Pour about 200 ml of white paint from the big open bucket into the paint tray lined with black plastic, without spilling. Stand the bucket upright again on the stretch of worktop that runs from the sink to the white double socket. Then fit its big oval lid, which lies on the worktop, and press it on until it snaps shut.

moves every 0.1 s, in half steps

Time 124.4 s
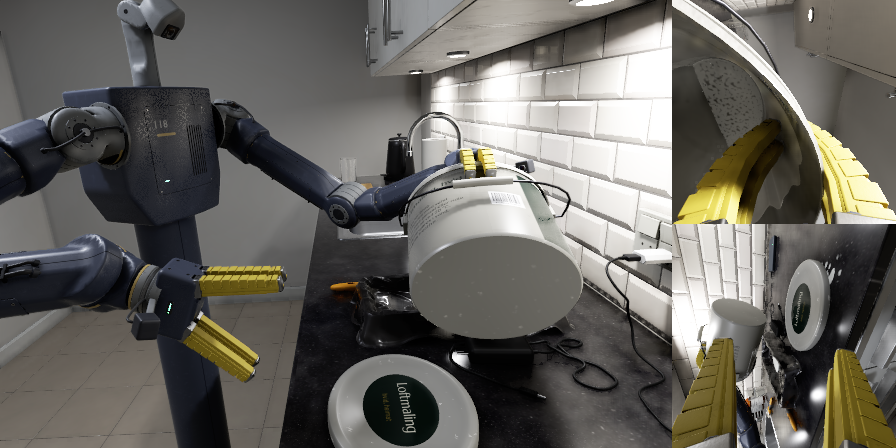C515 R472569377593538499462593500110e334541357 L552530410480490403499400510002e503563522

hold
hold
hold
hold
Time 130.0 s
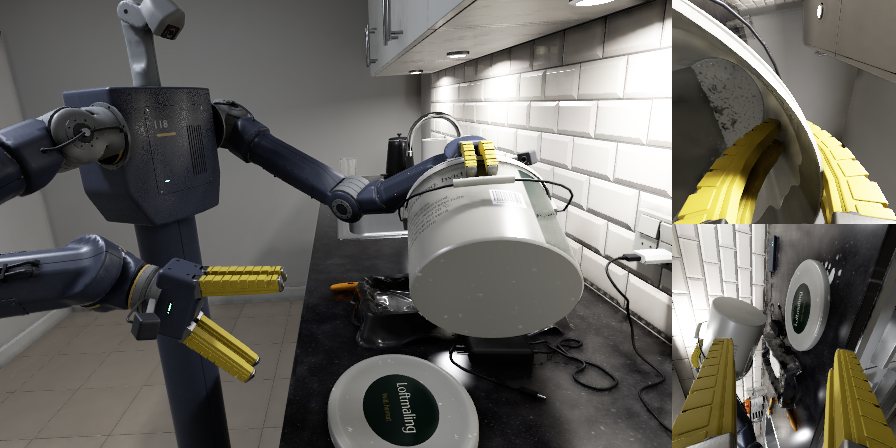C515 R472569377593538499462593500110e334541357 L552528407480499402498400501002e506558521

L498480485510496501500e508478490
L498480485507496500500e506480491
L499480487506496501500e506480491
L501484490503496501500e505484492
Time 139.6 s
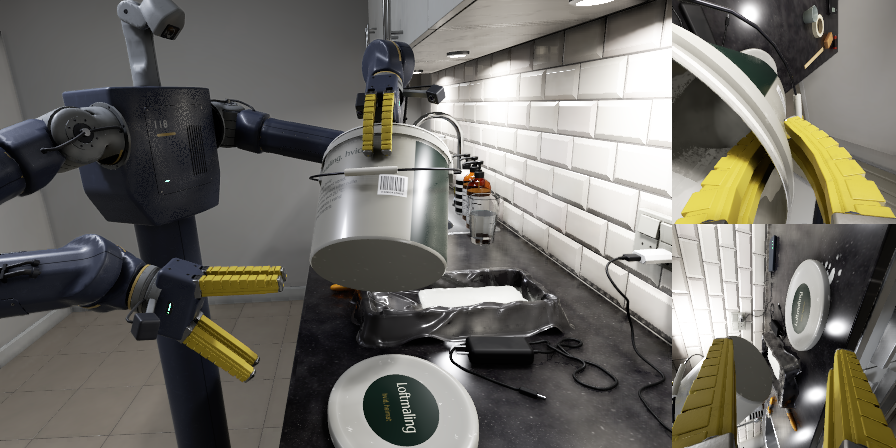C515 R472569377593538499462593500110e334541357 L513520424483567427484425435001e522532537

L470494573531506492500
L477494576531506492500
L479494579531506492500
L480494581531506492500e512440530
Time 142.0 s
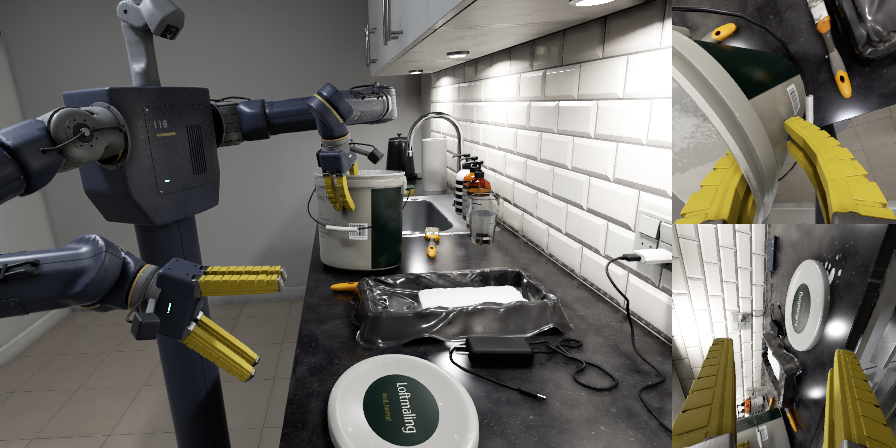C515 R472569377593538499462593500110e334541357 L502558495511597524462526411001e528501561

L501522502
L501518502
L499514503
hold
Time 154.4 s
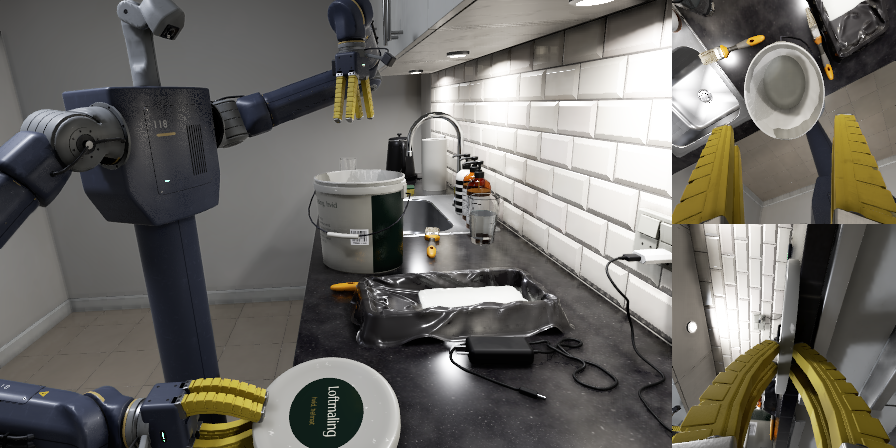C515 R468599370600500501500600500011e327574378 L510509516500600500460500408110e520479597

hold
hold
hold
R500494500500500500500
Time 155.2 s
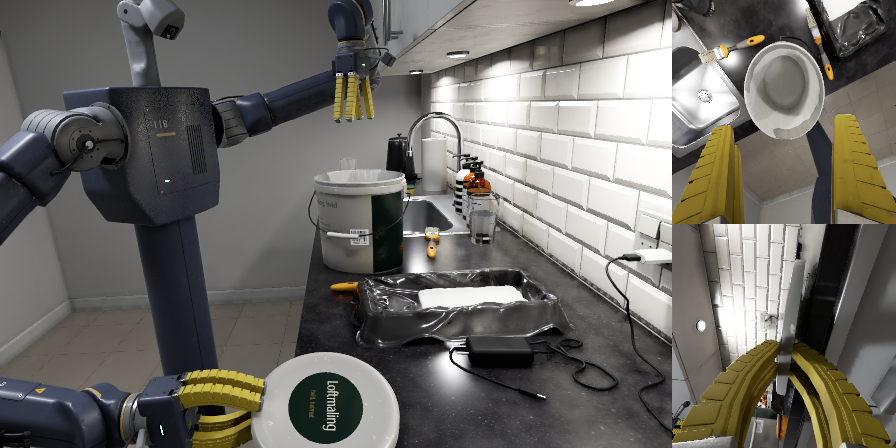C515 R468593370600495503505600500009e327572376 L510509516500600500460500408110e520479597

R498446501500496488500
R500444500500496486500
R500444500500496486500
R500448500501496487500e500490493
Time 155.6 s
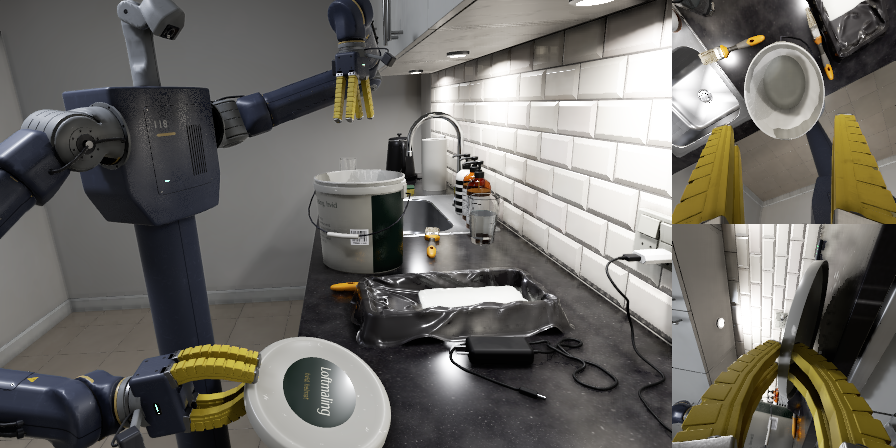C515 R468582370599486505514599501005e326568374 L510509516500600500460500408110e520479597

R500452500500496488500e500492493
R500464500499496491500e501494494
R500478500e501496497
R500490500501500497500e502500499
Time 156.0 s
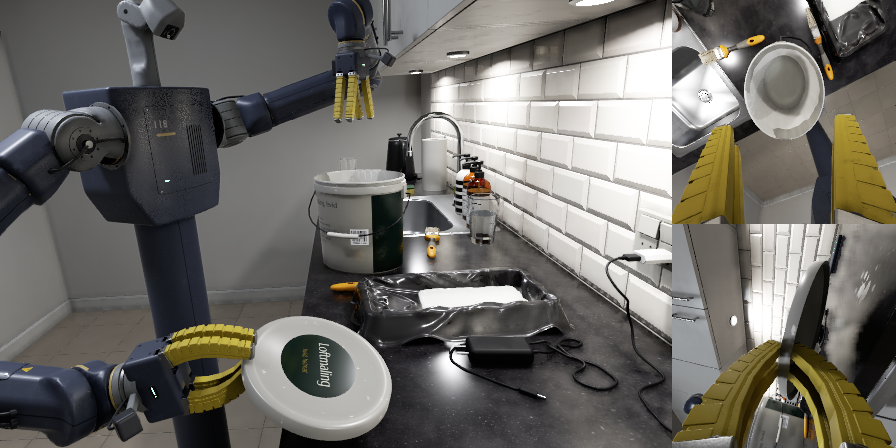C515 R468574370598480508520598501004e326567372 L510509516500600500460500408110e520479597

R500498500501500497500e501502502
hold
hold
R502490511500498500500
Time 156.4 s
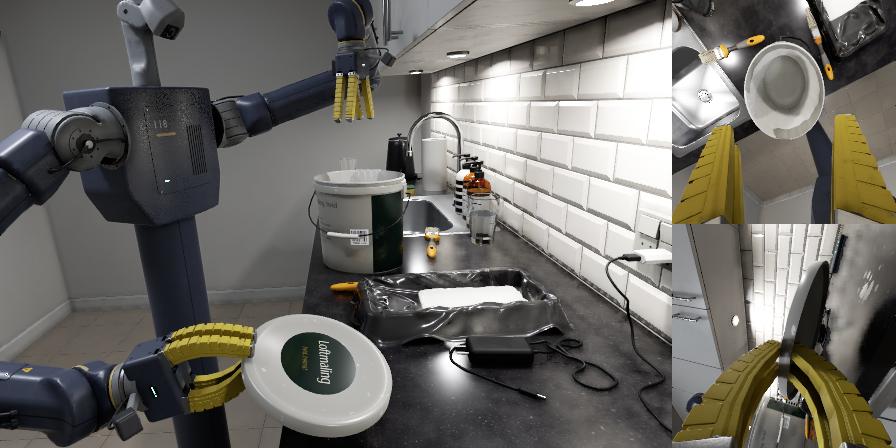C515 R468574370597479508521598502004e327567373 L510509516500600500460500408110e520479597

R504478521501494497500
R507458538501488494500
R511442555502484492500
R512432564502482492500
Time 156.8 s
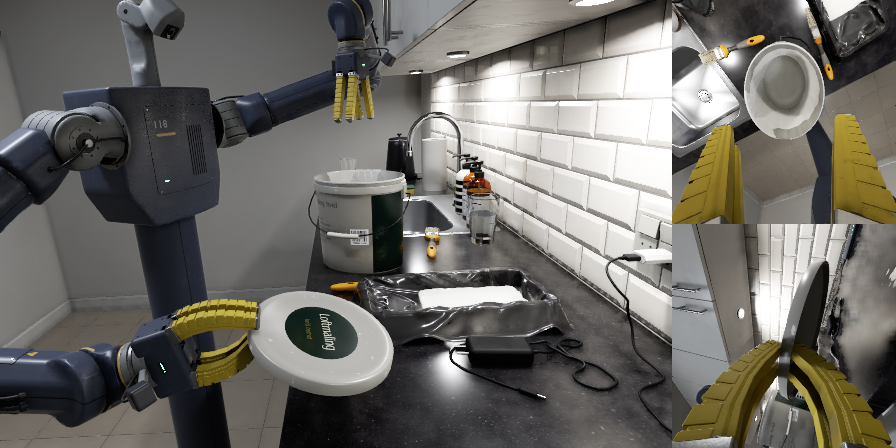C515 R470565378596476515524597504004e328564370 L510509516500600500460500408110e520479597

R511430566502480492500
R511428566504480491500e523484481
R512426568504480491500e527490483
R512426568502480492500e532490482
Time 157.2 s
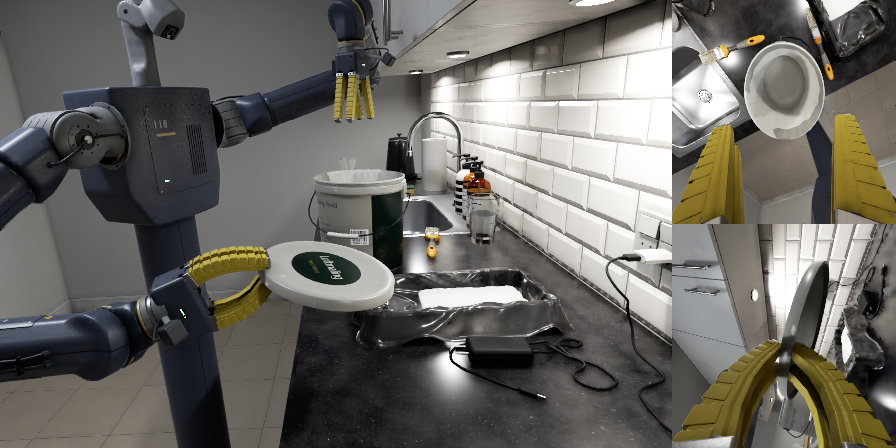C515 R472550392591470528528595510004e333561366 L510509516500600500460500408110e520479596

R512428568501480490500
R512432568502480492500
R514436571502478492500
R516446575502478492500
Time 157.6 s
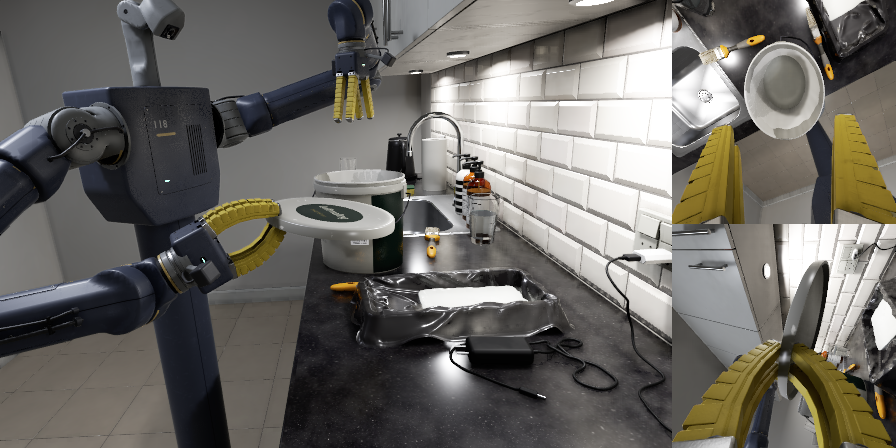C515 R475536407584464540532593516004e341559363 L510509516500600500460500408110e520479596

R519456578503478493500
R519468583502478496500e563514495
R521480586501478497500
R526490590501478497500
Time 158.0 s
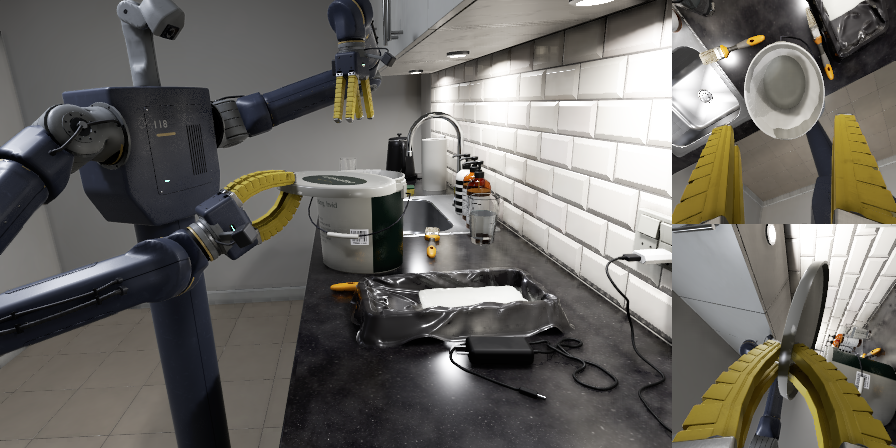C515 R479528425576461552532592523004e355562361 L510509516500600500460500408110e520479596

R528498593502478499500e585502496
R528502596500476500500e590502500
R528502596499476498500e590504504
R529502595499478498500e594496507
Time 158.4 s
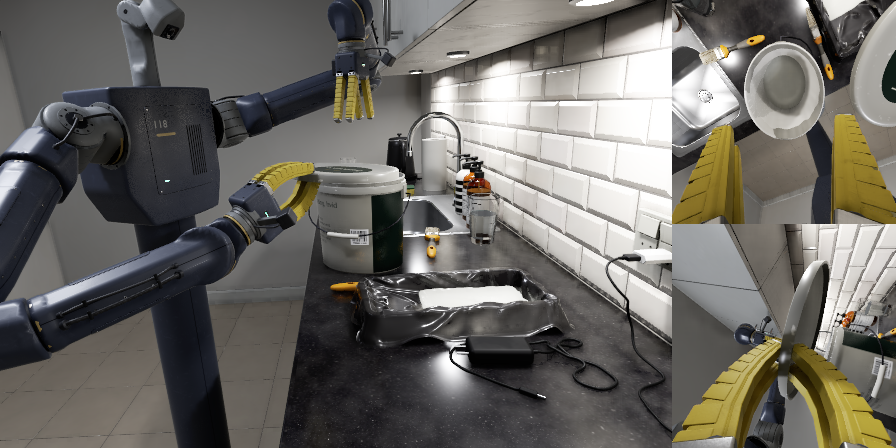C515 R485528445565459564529591528004e374563362 L510509516500600500460500408110e520479596

R528502593500478500500
R528502593500476500500
R529502595500478500500
R529502595500478500500
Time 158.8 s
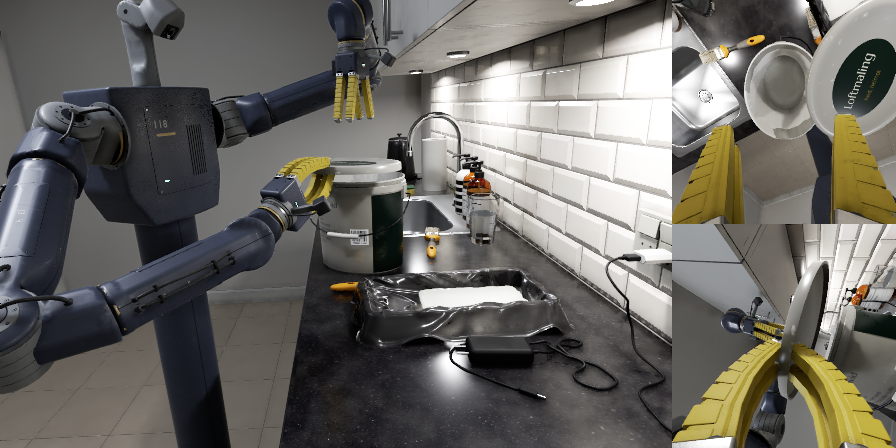C515 R491528465553459574525591533004e395562366 L510509516500600500460500408110e520479596

R526502594500478500500
R526502590500478500500
R525500584500480500500
R518500562500486500500
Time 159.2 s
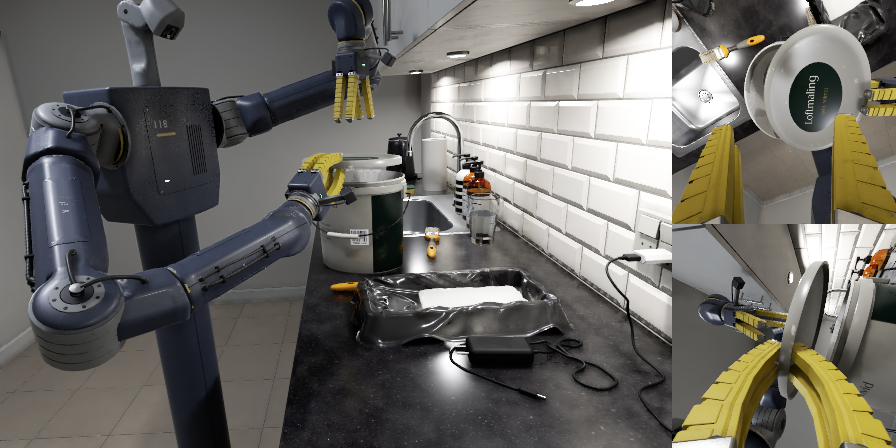C515 R497529485541458581519591537004e415560373 L510509516500600500460500408110e520479596

R512500537500492500500
R505500516500496500500
hold
hold
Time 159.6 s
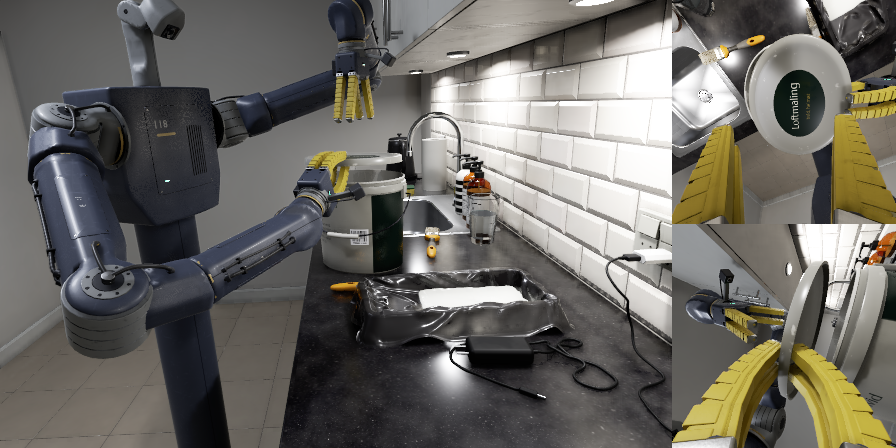C515 R498529490537458583517591538004e420559376 L510509516500600500460500408110e520479597

hold
hold
R500504500502500499500
R500508500
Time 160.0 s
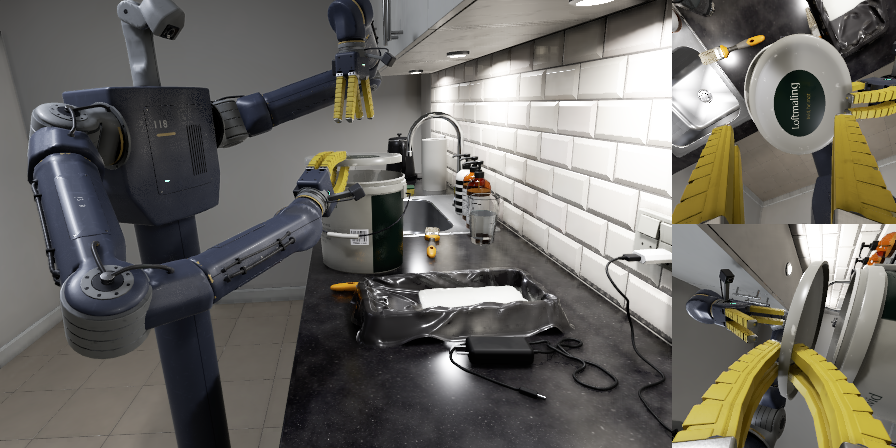C515 R498529490537458583518591538004e420559376 L510509516500600500460500408110e520479597

R500516500502500499500
R500520500502500499500
R500524500
R500526500502500499500
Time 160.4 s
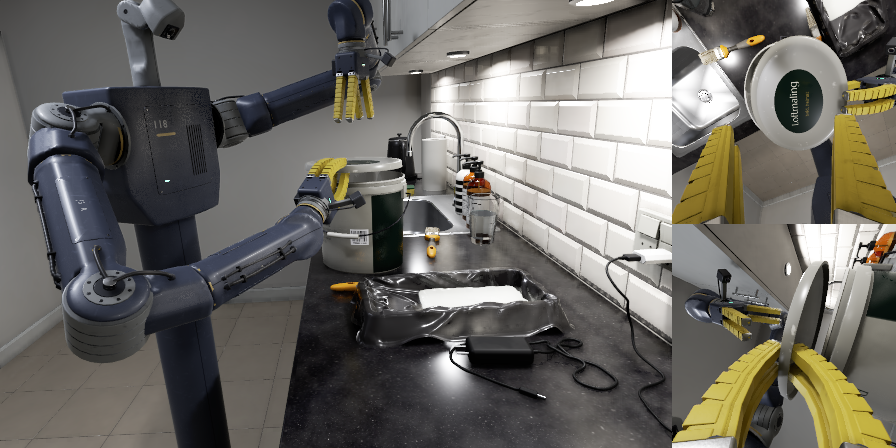C515 R498533490537457582518590539004e420561376 L510509516500600500460500408110e520479597

R499528498503502498500
R499526498
R502524499498500501500
R503520501493500504500
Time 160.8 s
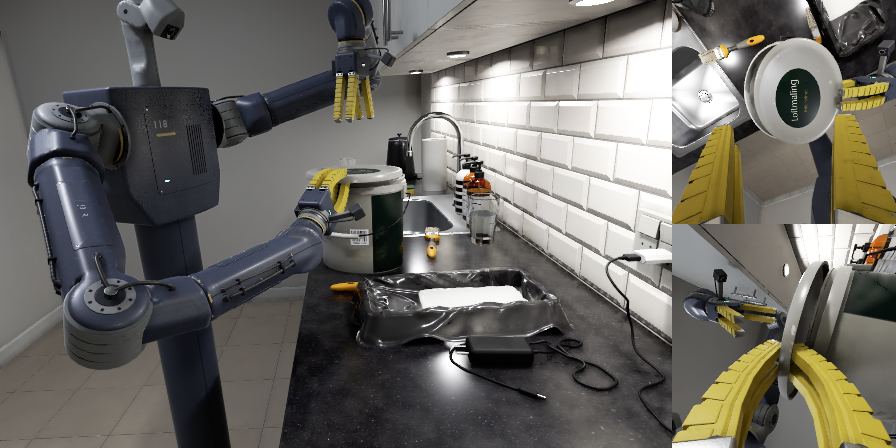C515 R498539490537456582519590540004e418564377 L510509516500600500460500408110e520479597

R501514502484500508500
R498510501476500510500
R500508500471500514500
R500506500467498516500
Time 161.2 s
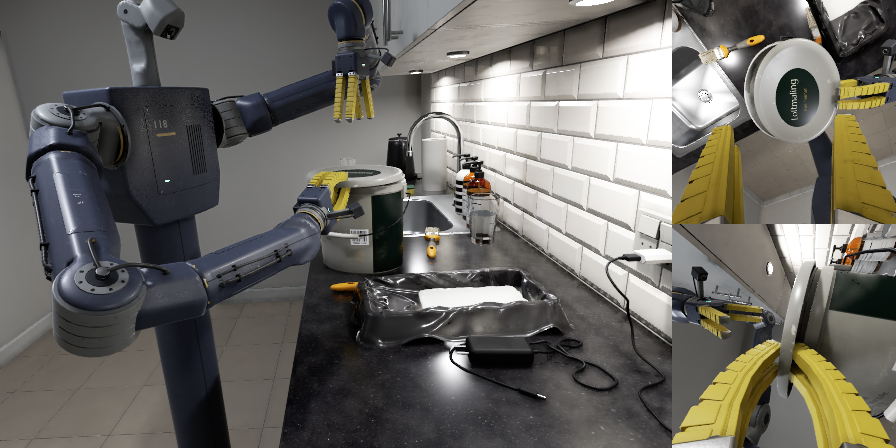C515 R498541490540471587513596527006e419555373 L510509516500600500460500408110e520479597

R500506500467498516500
R500508500467500516500
R500508500467500516500
R500506500467498516500
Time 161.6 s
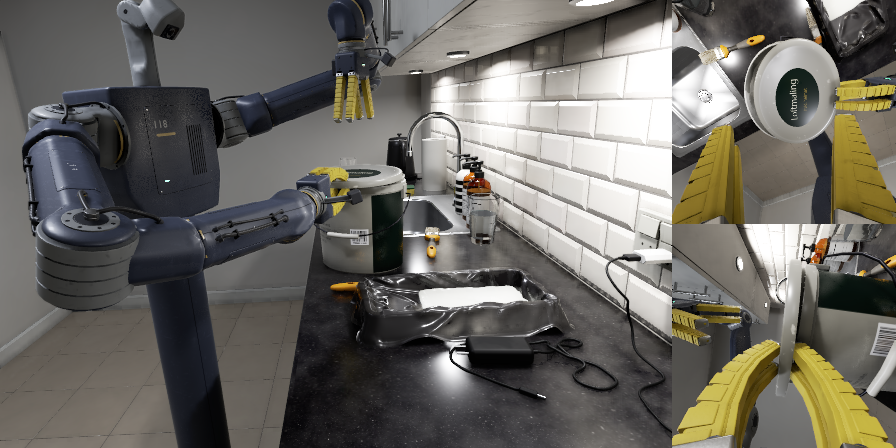C515 R498542490542495591502600504009e424535367 L510509516500600500460500408110e520479597

R500506500469498515500
R500506500471500514500
R499504498477500512500
R501504497485500507540
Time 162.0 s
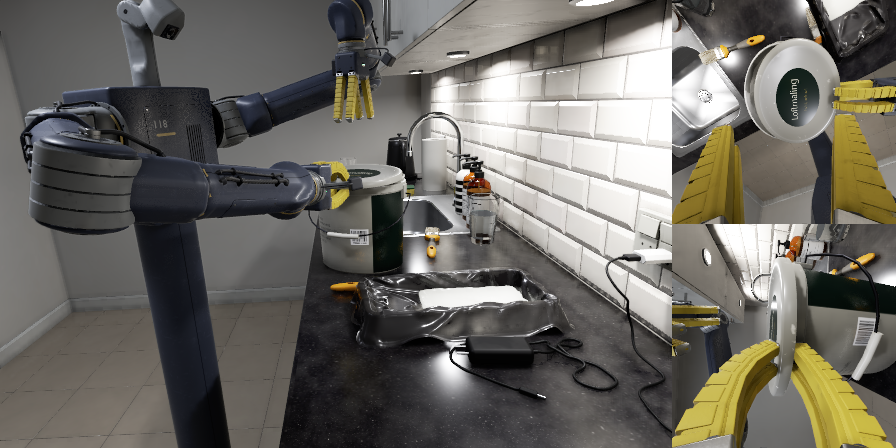C515 R498543490541516590494599485011e428514366 L510509516500600500460500408110e520479597

R500504500493500504540
R500502500497500502540
R501498502498500501540
R501498502500500500540
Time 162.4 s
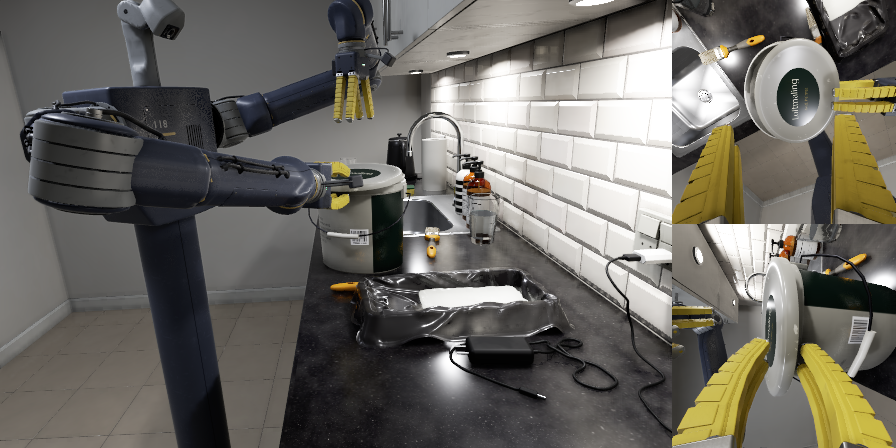C515 R498544490541519589492598483044e429510367 L510509516500600500460500408110e520479597

R500500500500500500533
hold
hold
hold
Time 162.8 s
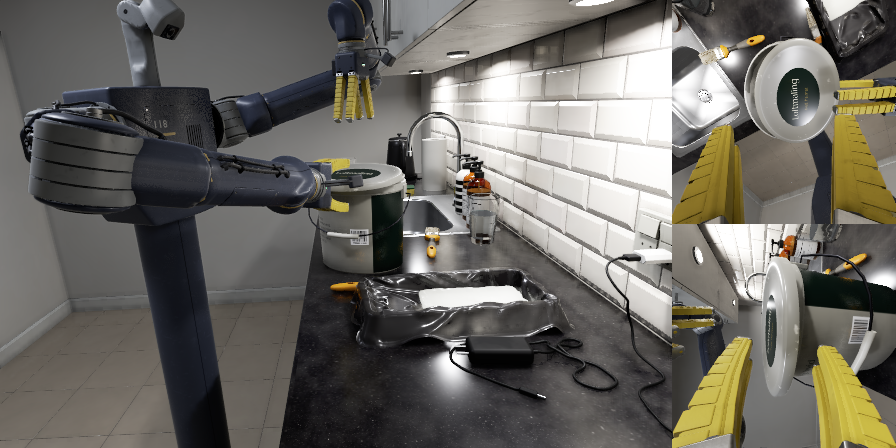C515 R498544490541519589492598482078e429510367 L510509516500600500460500408110e520479597

hold
R496500493498500501500
R492500484497500502500
R485502469490502504500
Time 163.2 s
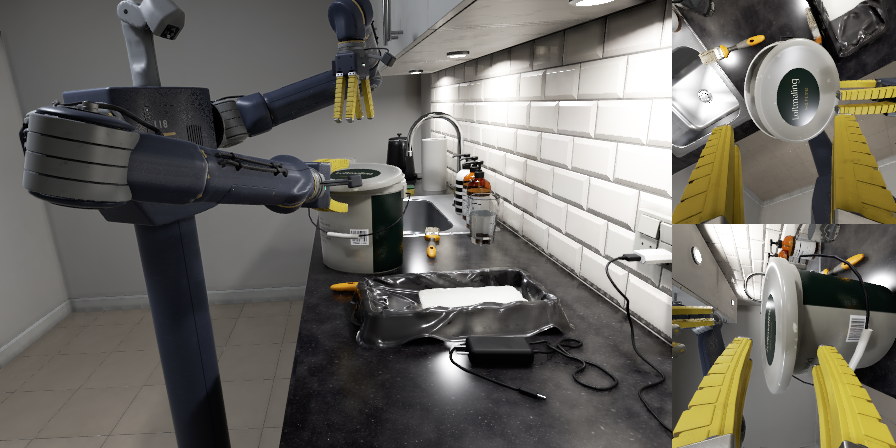C515 R497544488541521589491598481078e428508366 L510509516500600500460500408110e520479597

R482504460487502506500
R481510458487500506500
R484520463489500505500
R491534478490500506500
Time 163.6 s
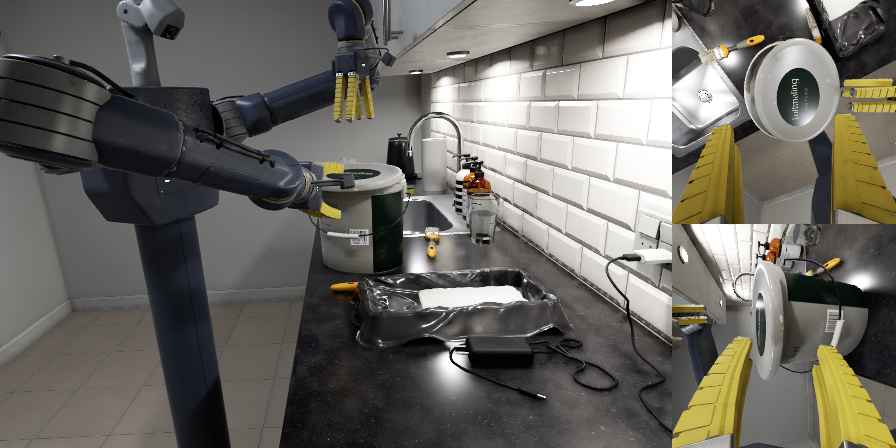C515 R494546480541530586488596473078e423496363 L510509516500600500460500408110e520479597

R495542489492500505500
R499536498
R500526500
R500512500498500501500
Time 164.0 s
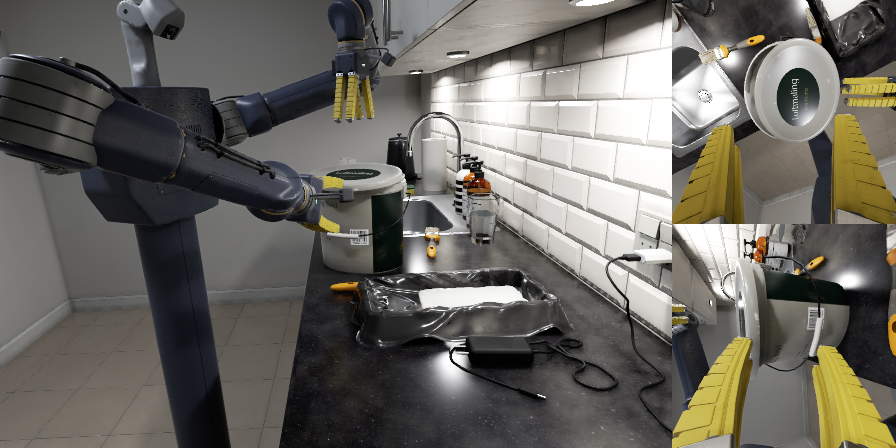C515 R493553478540534585486594470078e424498364 L510509516500600500460500408110e520479597

R500504500
hold
hold
R500502504
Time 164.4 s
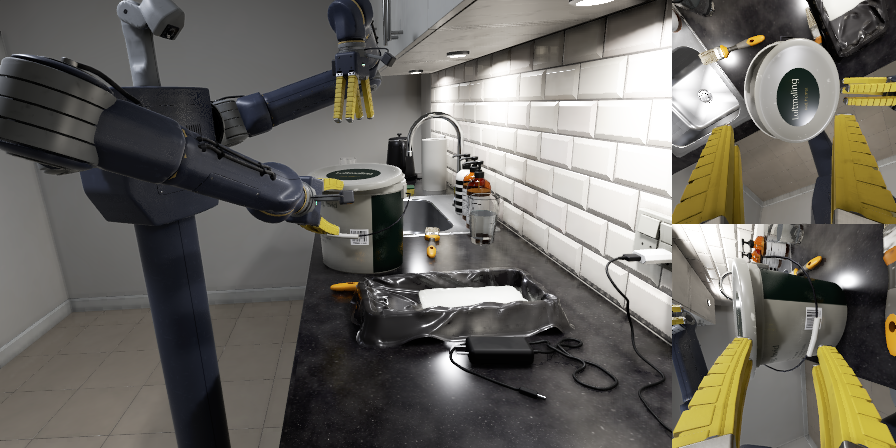C515 R493554478540534585485594469078e424497364 L510509516500600500460500408110e520479597

R504504510
R506504513
R508504516
R509502518
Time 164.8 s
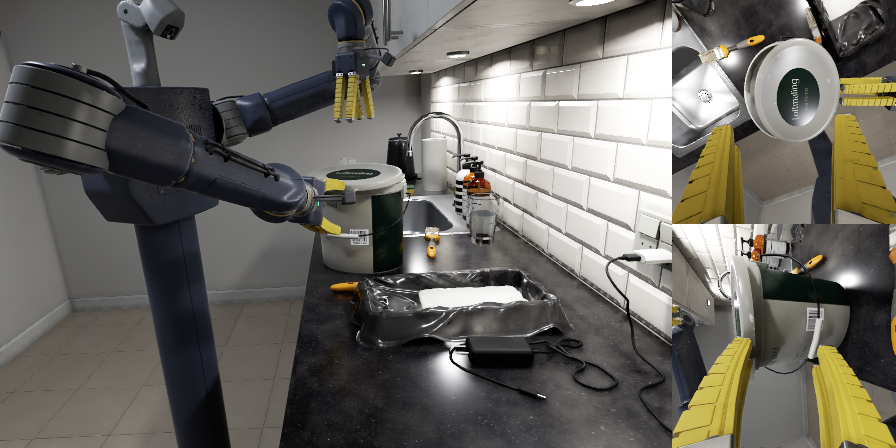C515 R494555481540534585485594469078e427499365 L510509516500600500460500408110e520479597

R508502516
R508502516
R508500516
R509500518
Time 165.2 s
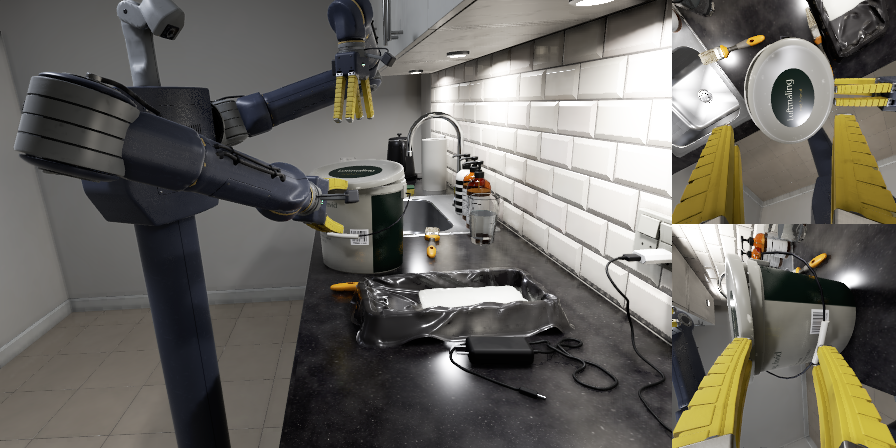C515 R496555484540534585485594469079e429501367 L510509516500600500460500408110e520479597

R509502518
R508502516
R507500515
R506498510
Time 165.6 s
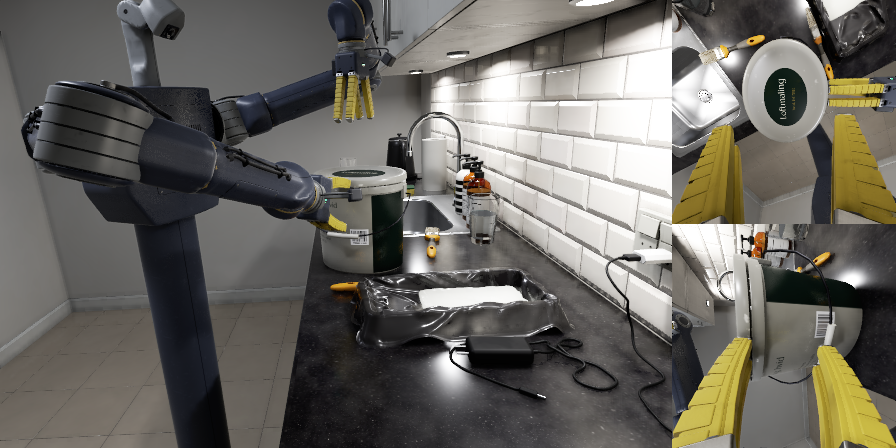C515 R497555488540534585485594469078e432504369 L510509516500600500460500408110e520479597

R504500507
hold
hold
hold
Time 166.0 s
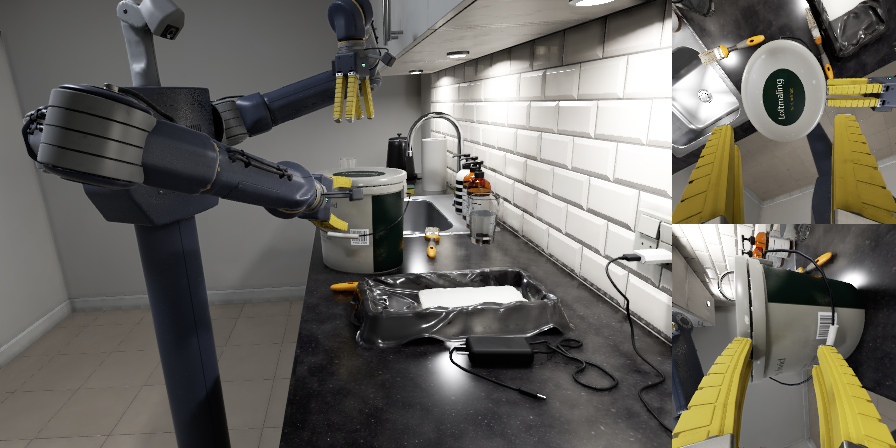C515 R498555488540534585485594470078e433504369 L510509516500600500460500408110e520479597

R499502498 L500508500
R495502492 L500520500
R489504479 L500536500
R483504466 L502550499
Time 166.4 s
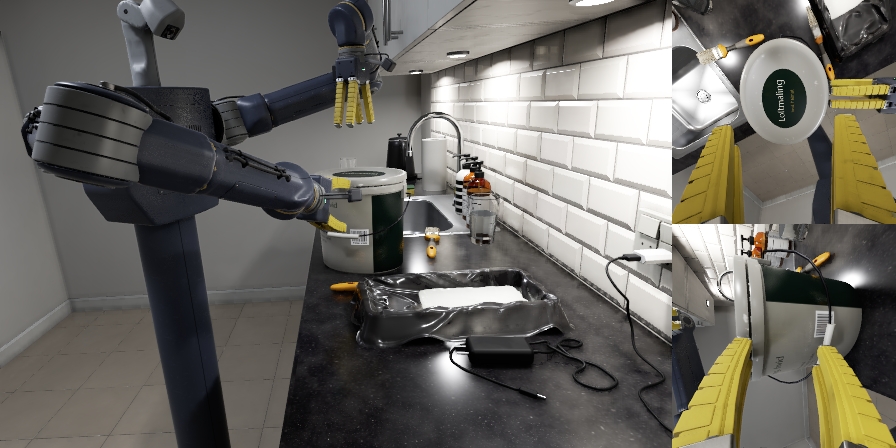C515 R497555486540534585485594469078e431503368 L510513516500600500460500408110e520482597

R483504461 L502562499
R484504463 L502566499
R487502472 L502566499
R491500482 L502564499
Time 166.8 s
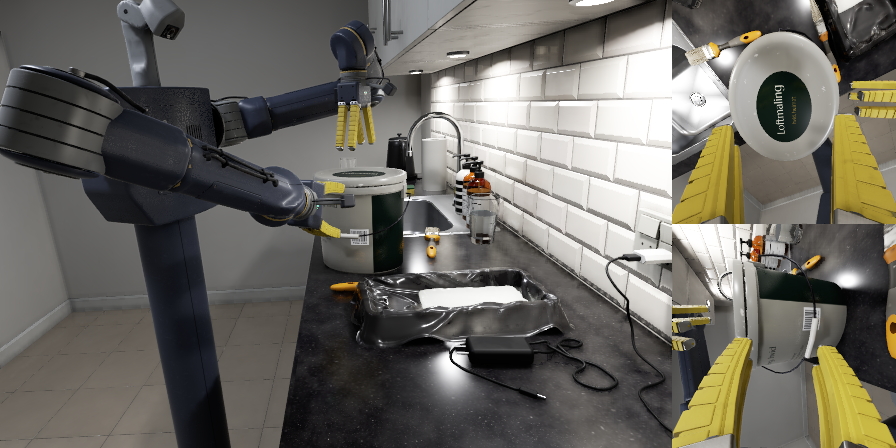C515 R493556479540534585485594469078e425499364 L510527516500600500460500408110e522491598

R495502492 L502562499
L502558499
L502542499
L500526500
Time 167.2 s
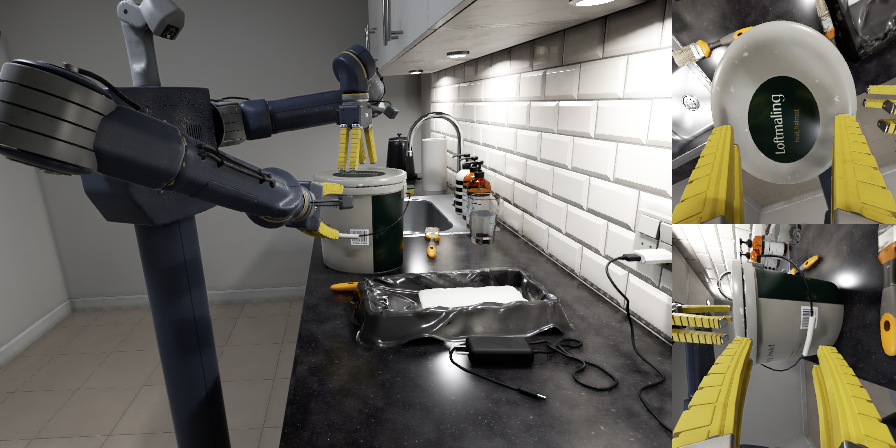C515 R493556478540534585485594469078e424498364 L510539515500600500460500408110e523498599

L500512500
hold
hold
hold
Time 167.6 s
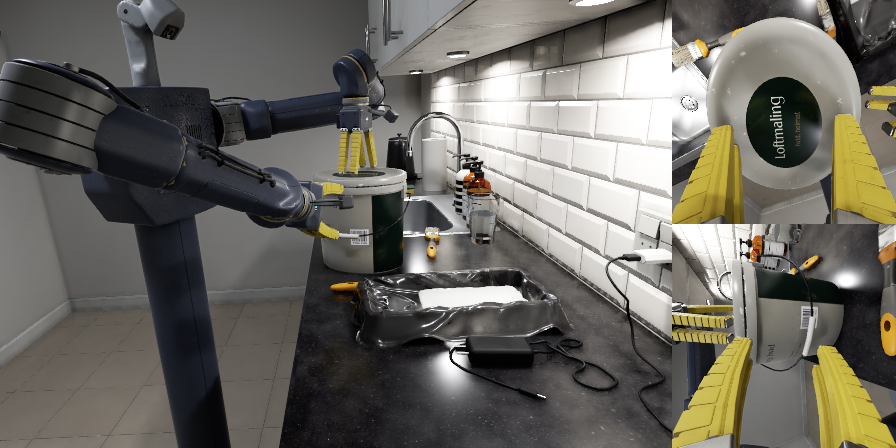C515 R493556478540534585485594469078e424498364 L510540515500600500460500408110e523499599

L500500500
L500502500
L500506500
L500510500
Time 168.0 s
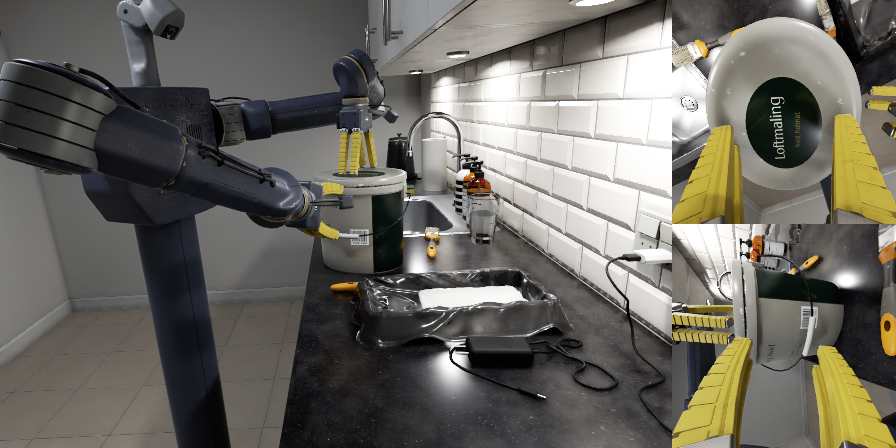C515 R493556478540534585485594469078e424498364 L510541515500600500460500408110e523500599

L500512500
L500512500
L500516500
L500520500
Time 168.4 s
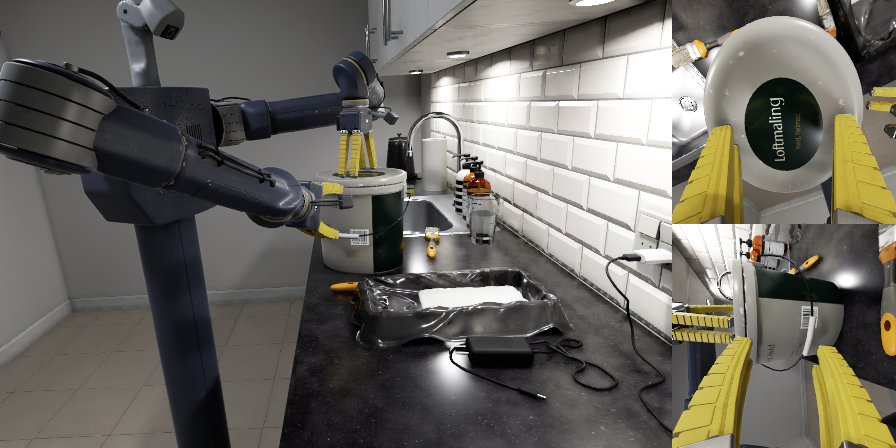C515 R493556478540534585485594469078e424498364 L510541515500600500460500408110e523500599

L500524500
L500528500
L500534500
L500538500
